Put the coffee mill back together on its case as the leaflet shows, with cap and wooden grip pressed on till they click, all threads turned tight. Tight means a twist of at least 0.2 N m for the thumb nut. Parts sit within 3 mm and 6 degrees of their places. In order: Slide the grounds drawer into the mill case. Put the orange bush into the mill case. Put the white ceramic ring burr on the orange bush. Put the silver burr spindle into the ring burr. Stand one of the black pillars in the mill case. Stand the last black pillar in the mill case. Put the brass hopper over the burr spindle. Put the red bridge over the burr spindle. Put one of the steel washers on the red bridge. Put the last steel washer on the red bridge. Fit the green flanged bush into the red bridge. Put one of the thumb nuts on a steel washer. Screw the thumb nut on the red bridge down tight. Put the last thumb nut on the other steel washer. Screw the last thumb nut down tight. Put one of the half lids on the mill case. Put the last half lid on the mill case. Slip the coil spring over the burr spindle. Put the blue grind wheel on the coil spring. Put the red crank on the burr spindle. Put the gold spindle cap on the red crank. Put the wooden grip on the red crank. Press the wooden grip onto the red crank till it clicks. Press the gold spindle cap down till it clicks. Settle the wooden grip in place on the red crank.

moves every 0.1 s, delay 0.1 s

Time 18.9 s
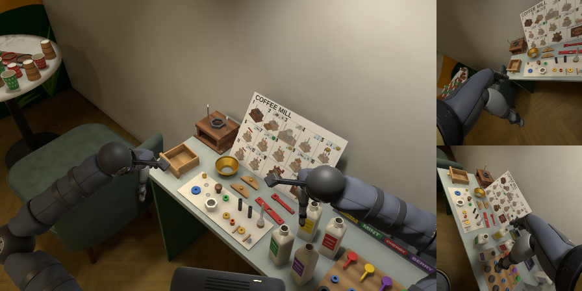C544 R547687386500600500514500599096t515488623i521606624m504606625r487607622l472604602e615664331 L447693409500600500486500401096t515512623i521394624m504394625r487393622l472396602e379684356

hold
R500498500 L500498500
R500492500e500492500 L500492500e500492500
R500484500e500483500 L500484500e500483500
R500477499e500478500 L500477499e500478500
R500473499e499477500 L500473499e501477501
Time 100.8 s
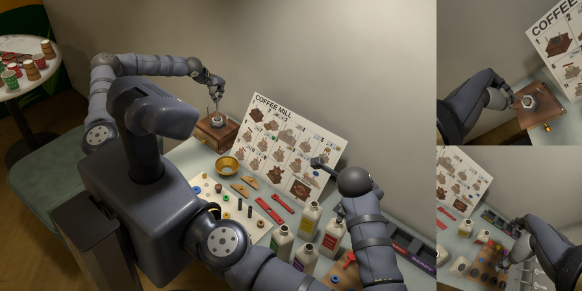C544 R583701393500600500570500571096t515488623i521606624m504606625r487607622l472604602e567671296 L493732552500600500429500430000t515461624i516444625m506455563r490458556l478458551e404663504

hold
L501502498
L501503499
L500505499
L500505500t503489496r500499500
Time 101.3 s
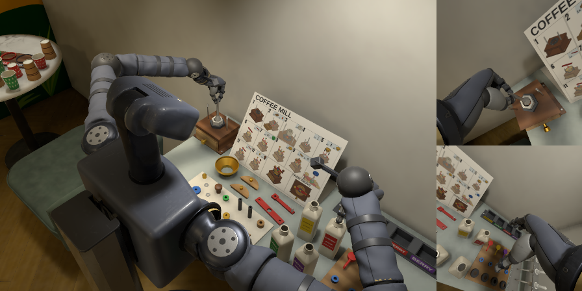C544 R583701393500600500570500571096t515488623i521606624m504606625r487607622l472604602e567671296 L493733552500600500429500430000t515461624i516444625m506455563r490458556l478458551e404663504

L499504500
L500502500
hold
L500500500
hold
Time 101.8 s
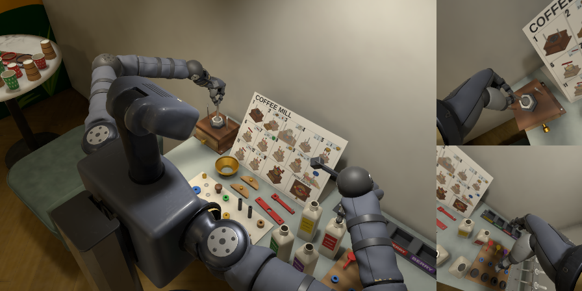C544 R583701393500600500570500571096t515488623i521606624m504606625r487607622l472604602e567671296 L493735552500600500429500430000t516460624i516444625m506455563r490457556l478458551e405664504

hold
L500501500
L500503500
L500504500
L500505499e502498500
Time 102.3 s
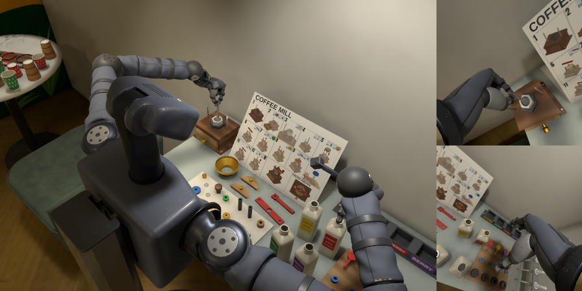C544 R583701393500600500570500571096t515488623i521606624m504606625r487607622l472604602e567671296 L493736552500600500429500430000t516460624i516444625m506455563r490457556l478458551e405664505

L500505499
L500503500
Lt501490496
hold
hold
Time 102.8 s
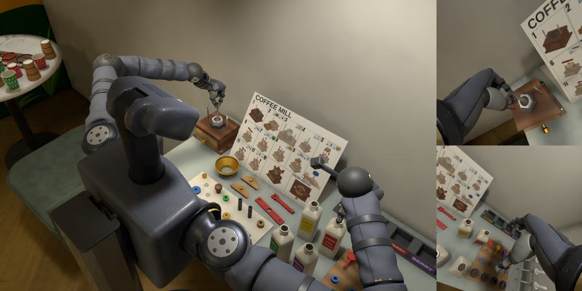C544 R583701393500600500570500571096t515488623i521606624m504606625r487607622l472604602e567671296 L493737552500600500429500430000t516461624i516444625m506455563r490457556l478458551e405664505

hold
hold
Lt500495498i501505498
Lt500500501i500501500
Lt500501500i500498500
Lt500502500i499497500
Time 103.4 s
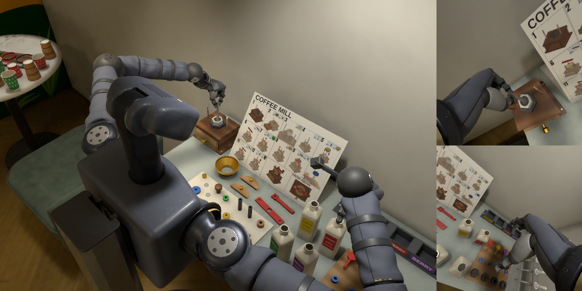C544 R583701393500600500570500571096t515488623i521606624m504606625r487607622l472604602e567671296 L493737552500600500429500430000t516462625i516443625m506455563r490457556l478458551e405664505

Lt500503499i499496500
Lt500506500i499495500m500500502r500501502l500501501
Li500497500m500501506r500500504l501503503
Lt500504500i500498500m500501504r500501504l500501504
Lm500501507r500502506l501502504
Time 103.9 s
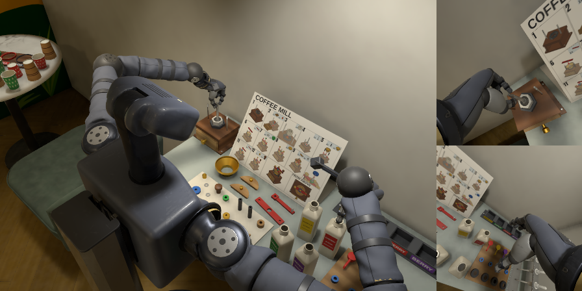C544 R583701393500600500570500571096t515488623i521606624m504606625r487607622l472604602e567671296 L493737552500600500429500430006t515468624i516437625m506456567r490458559l478460553e405664505

Lr500502505l501501506
Lm500500505r500501504
hold
L500498500m500500502r500500502
L500494500
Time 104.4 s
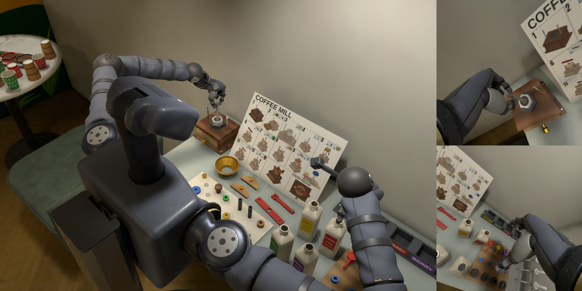C544 R583701393500600500570500571096t515488623i521606624m504606625r487607622l472604602e567671296 L493737552500600500429500430008t515469624i516437625m507456573r490459565l479461559e405664505

L500488499
L500481499
L499479500
L499483500
L500490500
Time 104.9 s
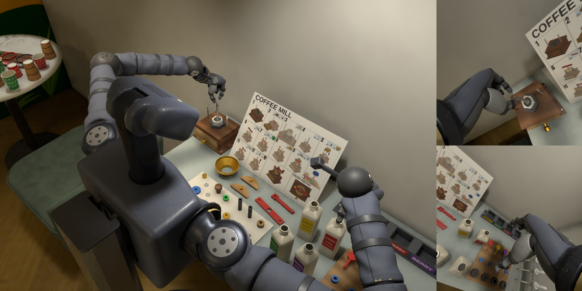C544 R583701393500600500570500571096t515488623i521606624m504606625r487607622l472604602e567671296 L493729552500600500429500430007t515469624i516437625m507456574r490460566l479461559e404662504

L500496500
hold
hold
L500500500
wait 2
Lt499502501i500498501m500500501
Lt499511502i500487502m499499510
Lt499525502i501474502m498488532
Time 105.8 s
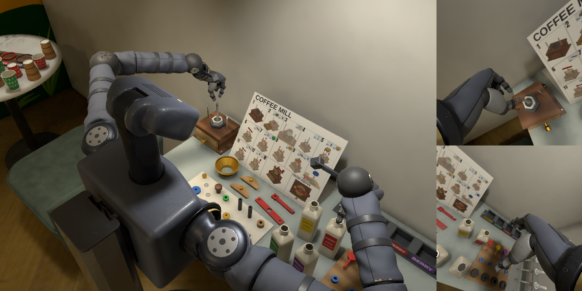C544 R583701393500600500570500571096t515488623i521606624m504606625r487607622l472604602e567671296 L493728552500600500429500430008t515470624i516436626m507456574r490460566l479461559e403661504

Lt500535499i504467499m497457547
Lt501532497i505473497m498443538
Li506482497m502451518
Li505491498m503474502
Lt500503499
